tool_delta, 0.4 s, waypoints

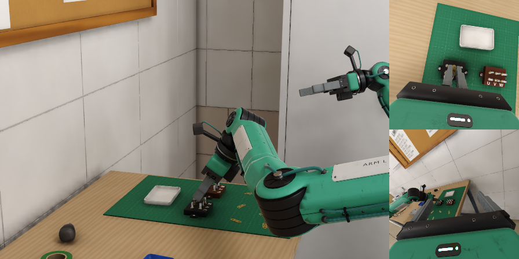R 324 335 1687, -97 16 -17, -12 28 95, 110. L 13 531 1388, -50 85 16, 30 0 95, 9. Camera 576, 0 26 97, 100 0 0

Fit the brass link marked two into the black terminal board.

R500500500500500500500 L496500506500500500491
